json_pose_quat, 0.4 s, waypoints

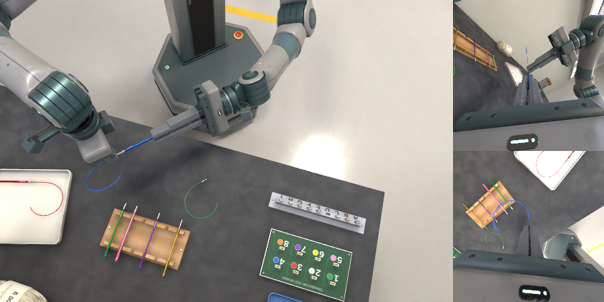R 582 -522 1017, 0 0 -100, -100 0 0, 2. L 582 -408 1008, 0 -100 0, -42 0 91, 5. Camera 947 -422 1775, -31 17 -94, 48 88 0
{"right": {"position": [0.582, -0.522, 1.017], "rotation": [0.001, 0.707, -0.707, 0.000], "gripper": 0.002}, "left": {"position": [0.582, -0.408, 1.008], "rotation": [0.691, 0.690, -0.151, 0.152], "gripper": 0.005}}

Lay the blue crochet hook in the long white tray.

{"right": {"position": [0.583, -0.517, 1.017], "rotation": [0.017, 0.707, -0.707, 0.016], "gripper": 0.017}, "left": {"rotation": [0.691, 0.690, -0.151, 0.153], "gripper": 0.000}}
